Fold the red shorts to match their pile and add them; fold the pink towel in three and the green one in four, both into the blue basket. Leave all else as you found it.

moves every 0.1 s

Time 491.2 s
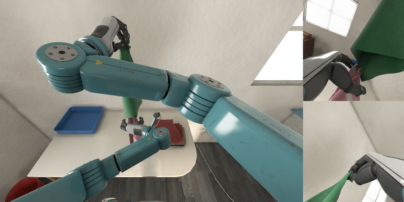C542 R480529349530553579518415550000t515546621i522555626m506554624e531545299 L476626347477543588597500525074t515498624i521409625m504408625e454604273 E500542

L500500499t500502500i500498500m500498500
L499498495500504500500t500503500i500497500m500497500
L499495489500509500500t500502500i500498500m500498500
L498492482500511500500t500504500i500496500m500496500e476513482
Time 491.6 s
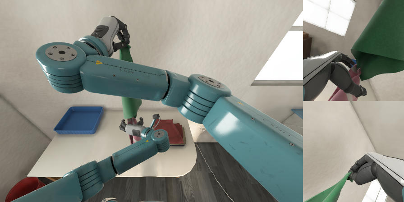C542 R480529349530553579518415550000t515546621i522555626m506554624e531545299 L476625345483543589598500519079t515500624i521406625m504406625e449606271 E500542

L498491477500512500500t500502500i500498500m500498500e477515476
L498491478501512500500t500505500i500495500m500495500e478514475
L498492483501512500500t500503500e479511478
R501499500500498500500 L497494490500514500500e478509479
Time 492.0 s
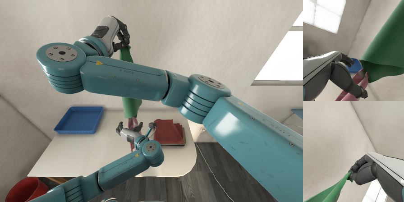C542 R480529349530553579518415550000t514546621i522555626m506554624e531546299 L476622337499543590600500501089t515505624i521401625m504401625e440612262 E500542

R501499500500496500500 L495496496500516500500e474506480
R501500499500495500500e510498504 L493498499501517500500e470504480
R500500498500495500500e511496504 L491498499501517500500e467502480
R501500497500495500500e511495504 L489498499500518500500e462497484
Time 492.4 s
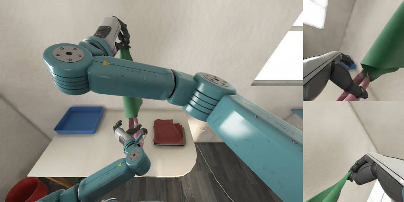C542 R480529349524553581515415551000t515546621i522555626m506554624e535545300 L474620335521543588597500477090t515506624i521400625m504401625e428613253 E500542

R500500497500495500500e510496504 L487498499500518500500e457491490
R501500497500495500500e511495504 L486499500501518500500
R500500497500495500500e509496503 L486499500501518500500
R501500496500495500500e509496503 L486498500500518500500
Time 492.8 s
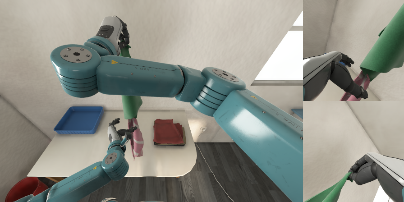C542 R480529348518553583510415552000t515546621i522555626m506554624e539543302 L470619335543542580588500452090t515506624i521400625m504401625e409608250 E500542

R501500496499495500500e510495503 L486498500500517500500
R501500496499495500500e511495503 L486499501500517500500
R501499496500494500500e512494503 L487499501500518500500
R501499496500494500500e512495503 L489499502500518500500
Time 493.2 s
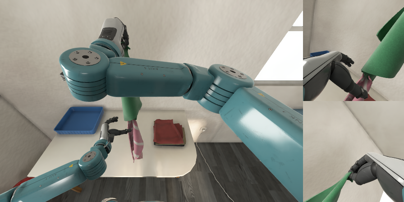C542 R480530346511553584506415553000t515546621i522555626m506554624e544541303 L465619335562543566573500431090t515506624i521400625m504401625e392597248 E500542

R501500496500495500500e510494502 L491500502500518500500
R501500496500495501500e510494502 L492500502500518500500
R500500497500495500500e510494502 L494500501500518500500e482479498
R501499497500495500500e510493502 L497499502500518500500e487483498
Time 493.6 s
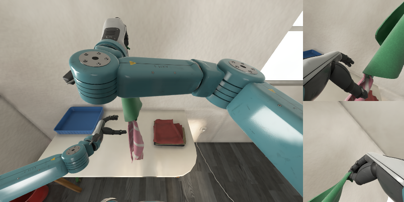C542 R480529345505553585502415553000t515546621i522555626m506554624e548539304 L462619335577542548552500415090t515506624i521400625m504401625e382586248 E500542

R501500497499495500500e509493501 L498500503500518500500
R501500497499495500500 L499499504500519500500
R501500498500495500500e510495501 L499500505500519500500
R500500498500495500500e510495501 L499500506500518500500
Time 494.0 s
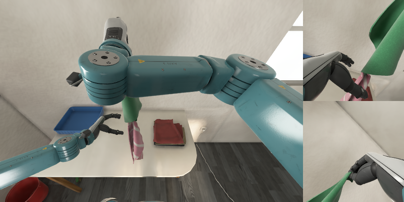C542 R480529343498553585499415553000t515546621i522555626m506554624e552536305 L462619335587543525528500404090t515506624i521400625m504401625e379579251 E500542

R501500498500496500500 L500500507500518500500
R501500497500496500500 L500500508500519500500
R501500497500495500500 L500499509500519500500
R501500497500495500500 L500500509500518500500
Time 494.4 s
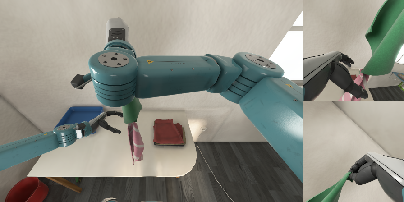C542 R480529342493553585495415553000t515546621i522555626m506554624e556536305 L462619338591542501501500400090t515506624i521400625m504401625e379573260 E500542

R500500498500495500500 L501500510500518500500
R501499498500496500500 L501500510500519501500
R501500497500496500500 L502500511500519501500
R500500497500495500500 L502500512500518500500
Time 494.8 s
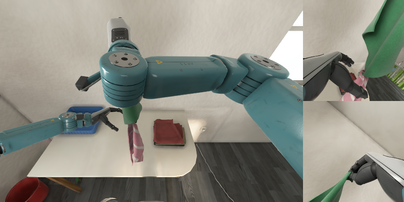C542 R480529341488553584492415552000t515546621i522555626m506554624e559537305 L462619341587543477474500403090t515506624i521400625m504401625e385571271 E500542

R501500498500495500500 L502500512499518500500
R501500498500495500500 L503500512500519500500
R501500497500495500500 L504500512500519500500
R501499498500496500500 L503500512500517501500
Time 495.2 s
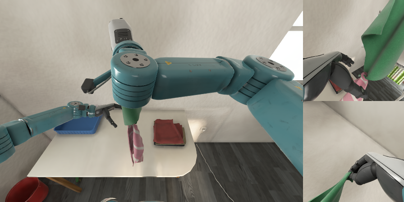C542 R480529340482553583488415552000t515546621i522555626m506554624e562538305 L463619345578542454449500414090t515506624i521400625m504401625e398572284 E500542

R501499498500496500500 L503500512500515501500
R500500498500497500500 L502500508500512500500
hold
L500500500
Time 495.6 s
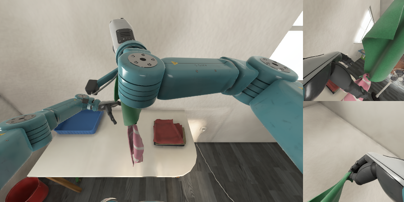C542 R480529339479553582486415551000t515546621i522555626m506554624e564538305 L464619348569542442435500424090t515506624i521400625m504401625e414573294 E500542

hold
hold
hold
hold
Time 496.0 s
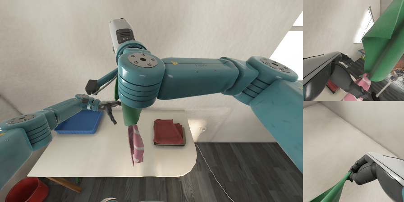C542 R480529339479553582486415551000t515546621i522555626m506554624e564538305 L464619348569542442436500424090t515506624i521400625m504401625e414573294 E500542

L501500501
L501500501
hold
hold
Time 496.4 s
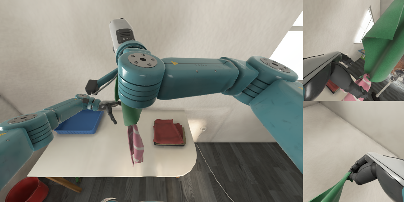C542 R480529339479553582486415551000t515546621i522555626m506554624e564538305 L464619349569542442436500424090t515506624i521400625m504401625e415573294 E500542

hold
hold
hold
hold
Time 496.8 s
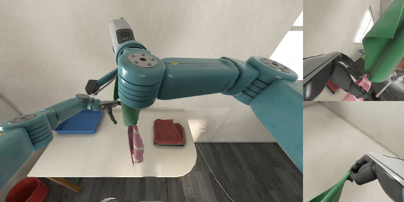C542 R480529339479553582486415551000t515546621i522555626m506554624e564538305 L464619349569542442436500423090t515506624i521400625m504401625e415573294 E500542

hold
hold
hold
hold
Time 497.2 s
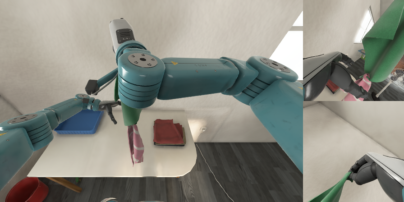C542 R480529339479553582486415551000t515546621i522555626m506554624e564538305 L464619349569542442436500423090t515506624i521400625m504401625e415573294 E500542

hold
hold
L507507495t500499500i500501500m500501500
L513513489t500498500i500502500m500502500
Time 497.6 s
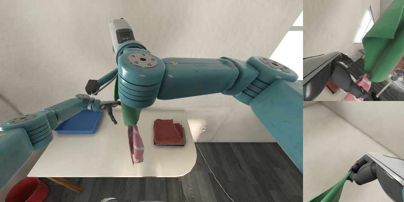C542 R480529339479553582486415551000t515546621i522555626m506554624e564538305 L465620348569542442436500423090t515505624i521401625m504401625e414573294 E500542

L516516486t500495501i500503501m500501500
L515516486t500498500i500502500m500502500
L515515488t500497500i500502500m500501500
L514514489t500494501i500504501m500502500
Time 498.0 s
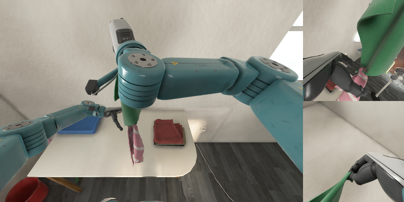C542 R480529339479553582486415551000t515546621i522555626m506554624e564538305 L471627342569542442436500424083t515502625i521404626m504403625e411577291 E500542

L512512491t500501500i500501500m500501500
L509510492t500497500i500503500m500502500
L506507494t500502499i500499499m500502500
L504504496t500499500i500499500
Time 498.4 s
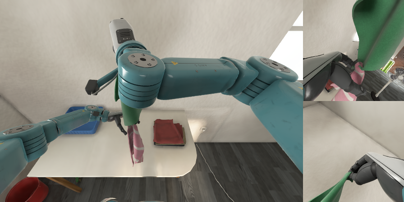C542 R480529339479553582486415551000t515546621i522555626m506554624e564538305 L476631339569542442436500424078t515499625i521407626m504405625e411579289 E500542

L502502498t500502500i500499500
Lt500501500
hold
Lt500499500i500501500m500503500
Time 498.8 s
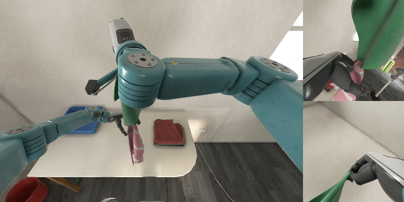C542 R480529339479553582486415551000t515546621i522555626m506554624e564538305 L476631338569542442436500423080t515500625i521406626m504405625e410579289 E500542

Li500501500m500501500
Lt500495500i500503500m500502500
Lt500498500m500502500
Lt500497500
Lt500500499
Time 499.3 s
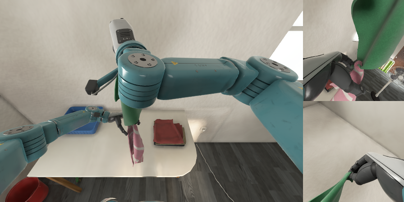C542 R480529339479553582486415551000t515546621i522555626m506554624e564538305 L476631338569542442436500423074t515497625i521409626m504408625e410579289 E500542

Lt500497500i500501500m500501500
Lt500499500m500502500
Lt500498500m500501500
Lt500493500i500503500m500502500
Lt500499500m500502500
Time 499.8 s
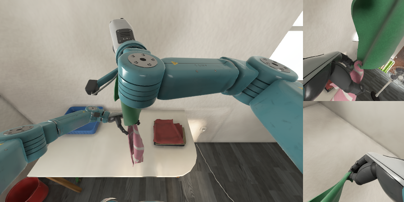C542 R480529339479553582486415551000t515546621i522555626m506554624e564538305 L476631338569542442436500423066t515492625i521411626m504410625e410579289 E500542

Lt500496500m500503500
Lt500499500
Lt499500500m499500500
Lt500496500i500503500m500502500
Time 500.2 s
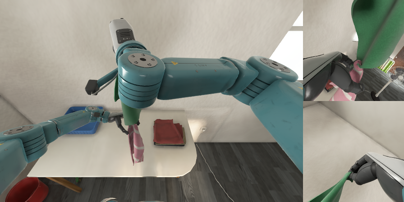C542 R480529339479553582486415551000t515546621i522555626m506554624e564538305 L476631338569542442436500423064t515491625i521412626m504412625e410579289 E500542

Lt500500499i500501500
Lt500499500m500501500
Lt500494500i500504500m500503500
Lt500498500i500502500
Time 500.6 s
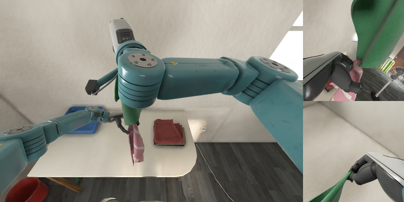C542 R480529339479553582486415551000t515546621i522555626m506554624e564538305 L476631338569542442436500423057t515487624i521415626m504415625e410579289 E500542

Lt500499500i500504500m500505500
Lt500498500i500501500m500501500
Lt500492500i500505500m500502500
Lt501486498i500508499m500504499
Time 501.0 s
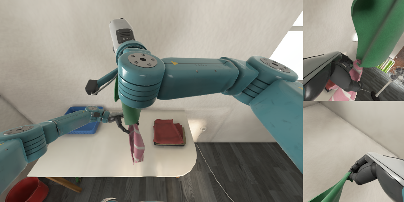C542 R480529339479553582486415551000t515546621i522555626m506554624e564538305 L476631338569542442436500423049t515482624i521419626m504418625e410579289 E500542

Lt501487498i500509499m500505499
Lt501489498i500508499m500506499
Lt500492499i500506499m500506499
Li500505500m500506500
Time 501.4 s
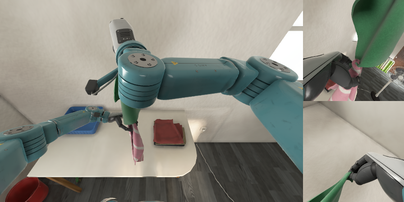C542 R480529339479553582486415551000t515546621i522555626m506554624e564538305 L476631338569542442436500423027t516469622i521429624m504426624e410579289 E500542

Lt500495500i500505500m500505500
Lt500496499i500505499m500504500
Lt500495499i500505499m500504500
Lt500495499m500504499
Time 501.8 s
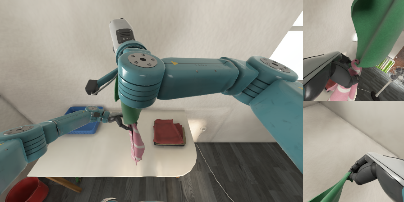C542 R480529339479553582486415551000t515546621i522555626m506554624e564538305 L476631338569542442436500423016t516464621i521435624m504431624e410579289 E500542

Li500503500m500503500
Lt500497500i500503500m500503500
hold
Lt500497500i500503500m500503500
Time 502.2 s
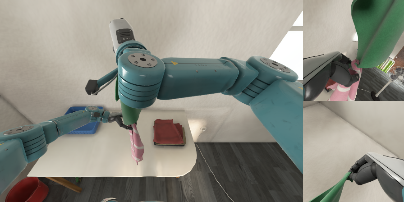C542 R480529339479553582486415551000t515546621i522555626m506554624e564538305 L476631338569542442436500423010t516461621i521438624m504435624e410579289 E500542

Lm500503500
Lt500496499i500503499
Li500504499m500503500
Lt500496499
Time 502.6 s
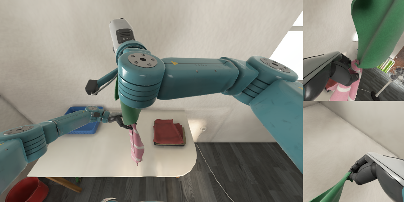C542 R480529339479553582486415551000t515546621i522555626m506554624e564538305 L476631338569542442436500423006t517459622i521440624m504438624e410579289 E500542

hold
Lt500496499m500502499
Lt500495499i500504499
hold
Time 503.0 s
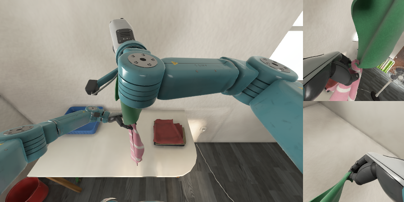C542 R480529339479553582486415551000t515546621i522555626m506554624e564538305 L476631338569542442436500423004t517458622i521440624m504439624e410579289 E500542

Lm500502500
L499500499i500505499
hold
Lt500495498m500503499
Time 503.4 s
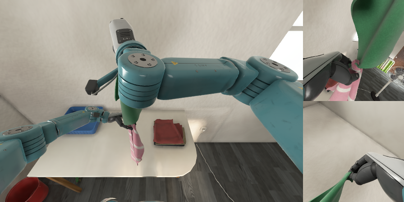C542 R480529339479553582486415551000t515546621i522555626m506554624e564538305 L476631338569542442436500423004t517458622i521440624m504439624e410579288 E500542

Lt500494498i500506498
hold
hold
hold
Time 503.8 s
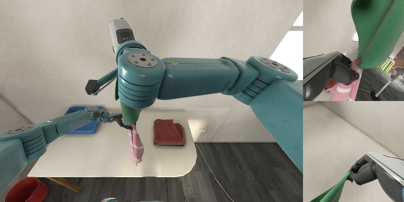C542 R480529339479553582486415551000t515546621i522555626m506554624e564538305 L476631338569542442436500423004t517458622i521440624m504440624e410579288 E500542

hold
hold
hold
hold
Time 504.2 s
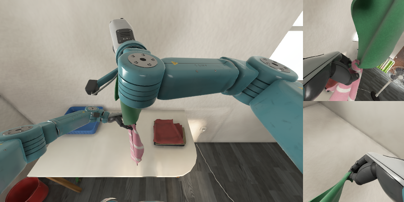C542 R480529339479553582486415551000t515546621i522555626m506554624e564538305 L476631338569542442436500423004t517458622i521440624m504440624e410579288 E500542

hold
hold
hold
hold
hold
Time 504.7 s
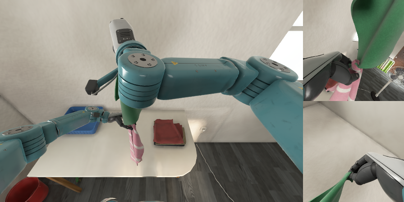C542 R480529339479553582486415551000t515546621i522555626m506554624e564538305 L476631338569542442436500423004t517458622i521440624m504440624e410579288 E500542

hold
hold
hold
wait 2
Le501505497
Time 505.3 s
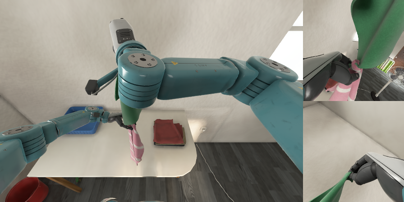C542 R480529339479553582486415551000t515546621i522555626m506554624e564538305 L476631338569542442436500423004t517459622i521440624m504440624e410579288 E500542

Le502509495
Le503510495
L500500500500498500500
R500500501 L499500500500492500500e485506487
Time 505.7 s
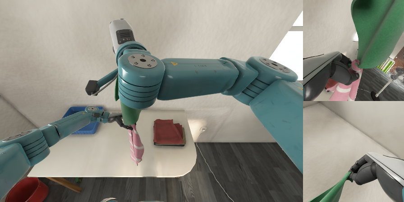C542 R480530339479553582486415551000t515546621i522555626m506554624e564538305 L476632338570542442436500423004t517458622i521440624m504440624e410583286 E500542

R500499502 L498500500500487500500
R500499502 L498500500500485500500
R500499502 L499499500500484500500
R500500502 L499500500500484500500
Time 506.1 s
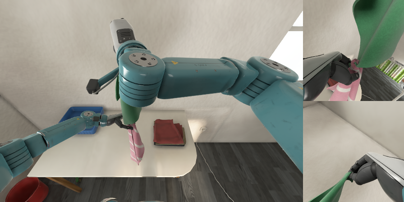C542 R480529340479553582486415551000t515546621i522555626m506554624e565538305 L476632339580543458453500412003t517458622i521440624m504440624e401584278 E500542

R500500503 L499500500500485500500
L499500500500485500500
R500500502 L500500500500484500500
R500500502 L500500500500484500500
